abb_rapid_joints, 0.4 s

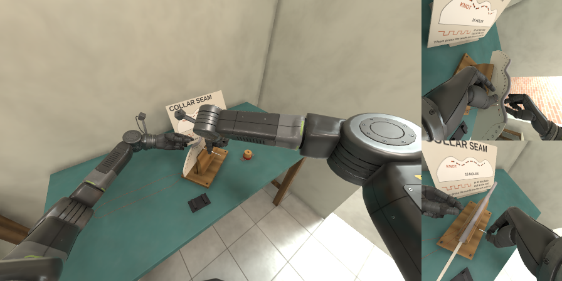R joints 103 -3 -98 78 64 -79 101, 531 135 170, -2 15 -99, 98 -20 -5, 0, tips 15 38 125, 17 51 125, 6 43 71, -10 41 63, -22 39 57. L joints 39 44 -22 74 122 -64 44, 563 237 176, -11 -98 14, -84 17 51, 1, tips 15 -35 124, 16 -59 126, 6 -44 74, -9 -40 66, -21 -39 59. Torso joints 241. Base. Head 14 35. Camera 123 25 578, 73 20 -65, 25 -97 -2
T_ROB_R: MoveAbsJ [103.0,-3.3,-98.1,78.3,64.4,-78.7,100.7], vmax, fine, tool0;
T_ROB_R: g_MoveTo 0.0;
T_ROB_R: Set_thumb [14.9,37.7,124.9];
T_ROB_R: Set_index [16.8,50.5,125.3];
T_ROB_R: Set_middle [6.3,43.4,70.5];
T_ROB_R: Set_ring [-10.2,40.7,62.8];
T_ROB_R: Set_little [-21.6,39.3,57.2];
T_ROB_L: MoveAbsJ [38.9,44.1,-21.7,73.7,122.0,-63.6,43.9], vmax, fine, tool0;
T_ROB_L: g_MoveTo 1.0;
T_ROB_L: Set_thumb [15.0,-35.2,124.4];
T_ROB_L: Set_index [15.7,-58.6,125.7];
T_ROB_L: Set_middle [6.4,-43.7,74.1];
T_ROB_L: Set_ring [-9.5,-40.2,66.1];
T_ROB_L: Set_little [-21.4,-39.4,59.2];
Set_torso [240.6];
Set_base [0.0,0.0,0.0];
Set_head [14.3,35.4];

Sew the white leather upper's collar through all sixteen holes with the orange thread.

T_ROB_R: MoveAbsJ [103.2,8.5,-94.4,84.7,67.1,-84.3,89.8], vmax, fine, tool0;
T_ROB_R: Set_thumb [15.8,41.9,123.7];
T_ROB_R: Set_index [16.8,49.8,124.8];
T_ROB_R: Set_middle [6.3,43.4,70.4];
T_ROB_R: Set_ring [-10.4,40.6,63.0];
T_ROB_R: Set_little [-21.2,39.2,57.5];
T_ROB_L: MoveAbsJ [48.7,47.0,-28.8,74.1,111.2,-69.1,43.8], vmax, fine, tool0;
T_ROB_L: g_MoveTo 1.3;
T_ROB_L: Set_thumb [14.9,-35.4,124.4];
T_ROB_L: Set_index [15.5,-58.8,125.7];
T_ROB_L: Set_middle [6.4,-43.7,73.5];
T_ROB_L: Set_ring [-9.5,-40.3,65.8];
T_ROB_L: Set_little [-21.2,-39.5,58.7];
Set_base [-0.1,-0.1,0.0];
